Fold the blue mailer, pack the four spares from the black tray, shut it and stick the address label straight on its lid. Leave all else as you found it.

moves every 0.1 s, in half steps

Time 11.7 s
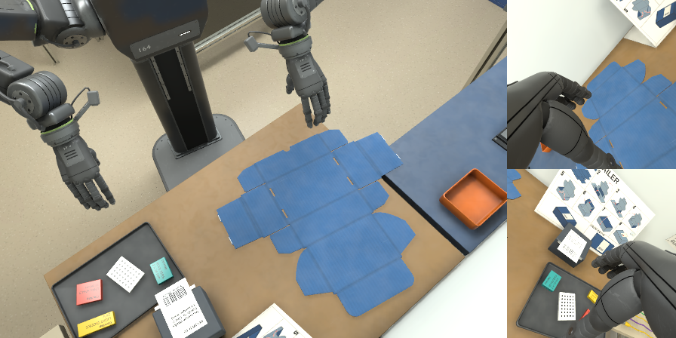C562 R408664336500600500543500410080t513490603i518589604m503590605r489590602l476588586e333604393 L510660375500600500457500590081t513510603i518411604m503410605r489410602l476412586e538631461

R500498502 L500498502
R498494502 L500494502
R498480502e502482498 L498482502e500482498
R498462502e502464498 L498464502e500464498
R500444502e502448498 L498444502e500448498
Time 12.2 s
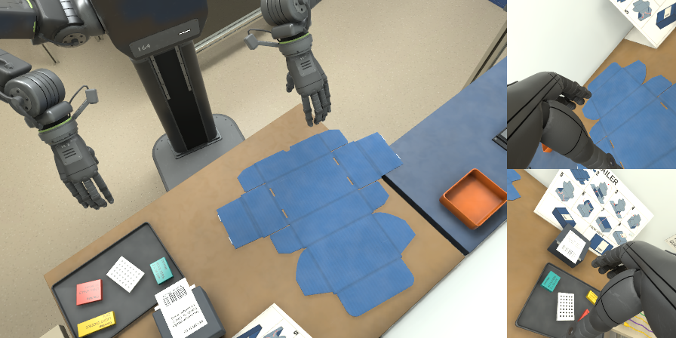C562 R408661335500600500543500410080t513490603i518589604m503590605r489590602l476588586e333602393 L510658374500600500457500590081t513510603i518411604m503410605r489410602l476412586e537628461

R500432504e502442500 L500432504e498442498
R500434504e502442500 L500434504e498442498
R500436502e502442500 L500436502e498444498
R500442502e504444498 L498442502e500446498
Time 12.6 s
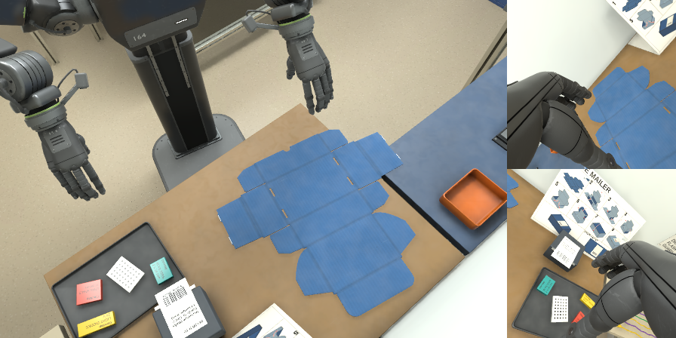C562 R408651336500600500543500410080t513490603i518589604m503590605r489590602l476588586e333592393 L510648375500600500457500590081t513510603i518411604m503410605r489410602l476412586e537619461

R500446502e502444498 L498444502e500446498
R498454502e504446496 L498454502e502448500
R498470502e504460494 L500470502e502462500
hold
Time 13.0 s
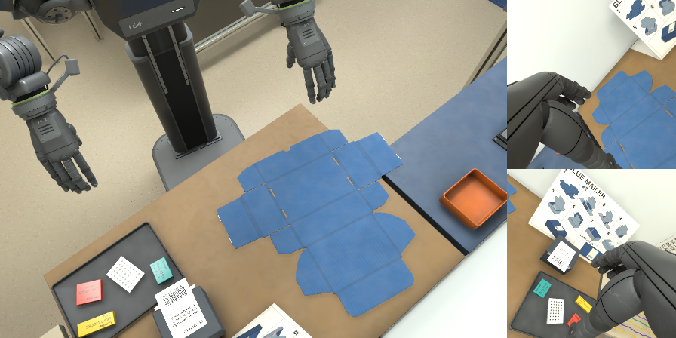C562 R408643335500600500543500410080t513490603i518589604m503590605r489590602l476588586e333584393 L510640375500600500457500590081t513510603i518411604m503410605r489410602l476412586e537610461

hold
hold
hold
hold
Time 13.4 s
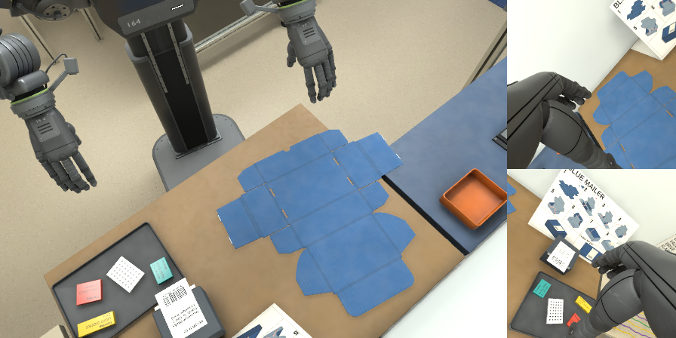C562 R408643335500600500543500410080t513490603i518589604m503590605r489590602l476588586e333583393 L510639374500600500457500590081t513510603i518411604m503410605r489410602l476412586e538610461

hold
B502506500
B506517501
L504500504 B512531501
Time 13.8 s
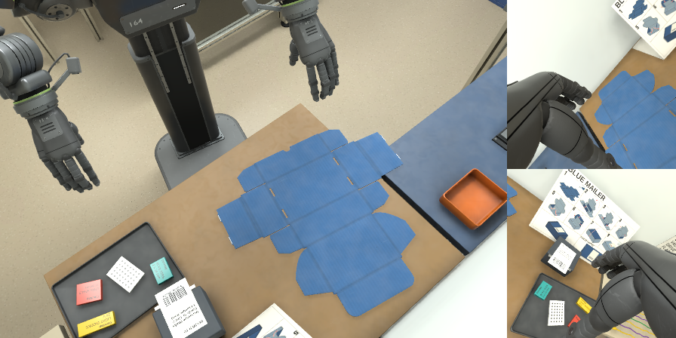C562 R411643336501600500543500410080t513490603i518589604m503590605r489590602l476588586e336583393 L513639375501600500457500590081t513510603i518411604m503410605r489410602l476412586e541610461

B516543502
B520552502
B521557503
B521556503
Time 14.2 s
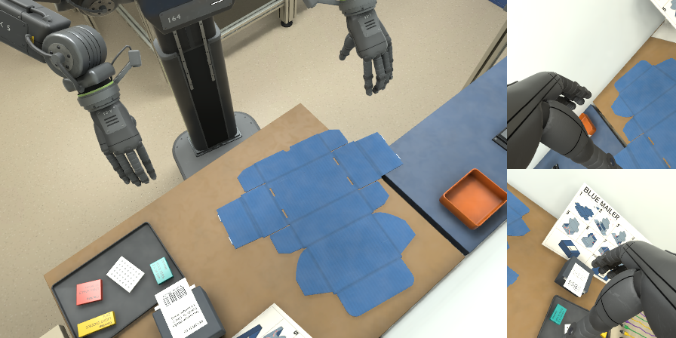C562 R438643338499600500544500410080t513490603i518589604m503590605r489590602l476588586e359582394 L540640378500600500456500590081t513510603i518411604m503410605r489410602l476412586e563610464

B519552502
B516543502
B512532501
B507518501
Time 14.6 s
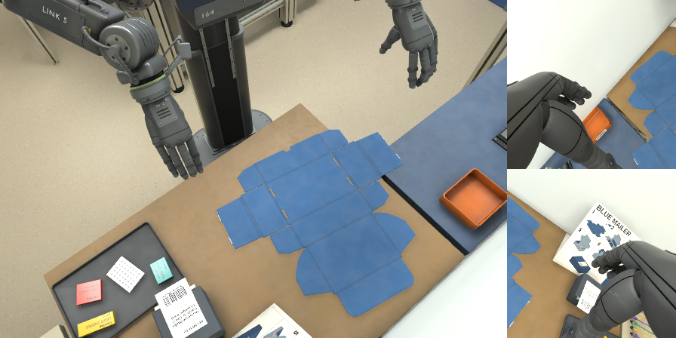C562 R457643340499600500544500410080t513490603i518589604m503590605r489590602l476588586e378583396 L558640380499600500456500590081t513510603i518411604m503410605r489410602l476412586e582609467

hold
hold
hold
hold
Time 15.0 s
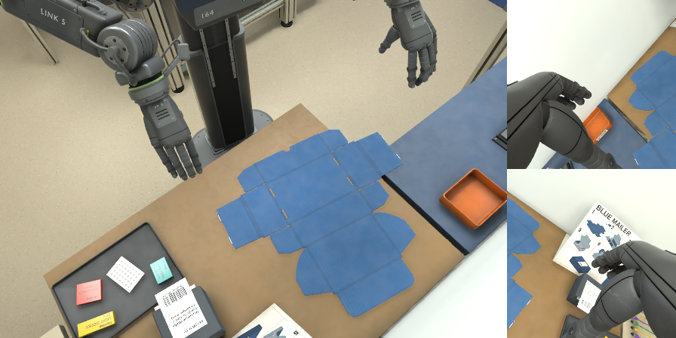C562 R455643340500600500544500410080t513490603i518589604m503590605r489590602l476588586e380583396 L556639380500600500456500590081t513510603i518411604m503410605r489410602l476412586e584609467

hold
hold
hold
hold
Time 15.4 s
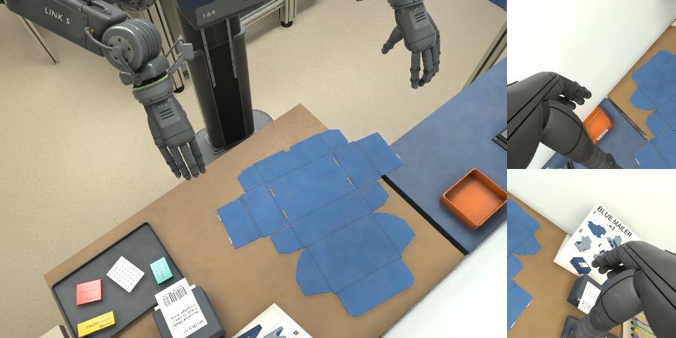C562 R457643340500600500544500410080t513490603i518589604m503590605r489590602l476588586e380583396 L558640380500600500456500590081t513510603i518411604m503410605r489410602l476412586e584610467

hold
hold
hold
hold
